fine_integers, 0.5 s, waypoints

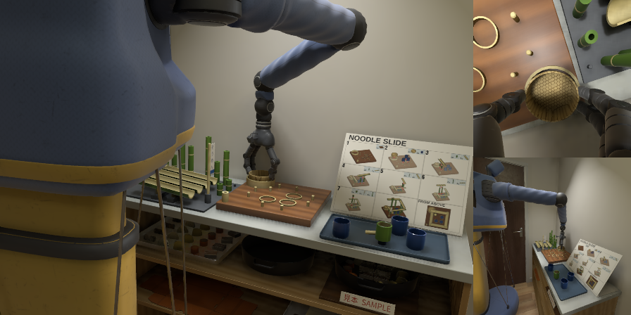R 831 -236 882, -2 0 -100, 56 83 -1, 92, tips 0 -59 177, 15 55 178, -15 56 178. Base. Camera -751 -500 1341, 94 22 -24, 23 -97 3
83101,-23566,88240,-9224,-29868,114,9173,0,-5899,17679,1517,5470,17808,-1517,5578,17806,0,0,0

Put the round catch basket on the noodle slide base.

83109,-23548,87931,-9233,-29887,104,9544,0,-6152,17678,1517,5697,17814,-1517,5798,17809,3,11,1
